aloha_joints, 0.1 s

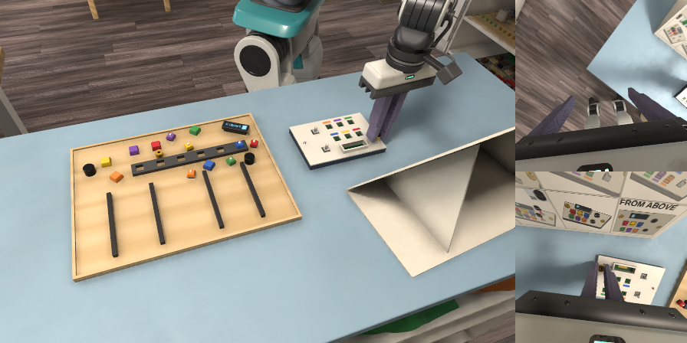R joints 108 -10 132 113 86 48 -50, 350 -426 37, 0 0 -100, -69 -72 0, 14. L joints 99 12 -87 88 99 -95 77, 441 0 234, 0 0 -100, 0 -100 0, 128. Torso joints 389. Base. Camera 342 -1037 552, -25 60 -76, 91 41 3
[1.726, 0.209, -1.516, 1.538, 1.721, -1.662, 1.342, 1.00, 1.887, -0.174, 2.312, 1.967, 1.505, 0.832, -0.881, 0.11, 0.389, 0.000, 0.000, 0.000]

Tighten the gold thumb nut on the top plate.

[1.726, 0.209, -1.516, 1.539, 1.720, -1.661, 1.342, 1.00, 1.873, -0.186, 2.298, 1.967, 1.518, 0.849, -0.411, 0.00, 0.390, 0.000, 0.000, 0.000]
